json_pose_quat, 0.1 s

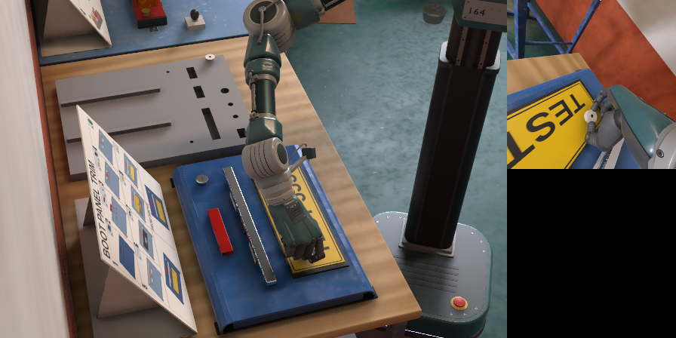R 571 -280 47, 2 -1 -100, 57 82 0, 10, tips 12 29 107, 18 64 108, 7 44 65, -10 40 58, -21 40 52. Base. Camera 1623 -111 1271, -71 -18 -68, -26 97 1
{"arm": {"position": [0.571, -0.280, 0.047], "rotation": [0.014, 0.300, 0.954, -0.003], "gripper": 0.010, "thumb": [0.012, 0.029, 0.107], "index": [0.018, 0.064, 0.108], "middle": [0.007, 0.044, 0.065], "ring": [-0.010, 0.040, 0.058], "little": [-0.021, 0.040, 0.052]}, "base": [0.000, 0.000, 0.000]}

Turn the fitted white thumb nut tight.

{"arm": {"position": [0.571, -0.280, 0.045], "rotation": [0.013, 0.390, 0.921, -0.004], "gripper": 0.000, "thumb": [0.021, 0.053, 0.093], "index": [0.023, 0.040, 0.093], "middle": [0.007, 0.044, 0.063], "ring": [-0.010, 0.041, 0.057], "little": [-0.021, 0.041, 0.051]}}
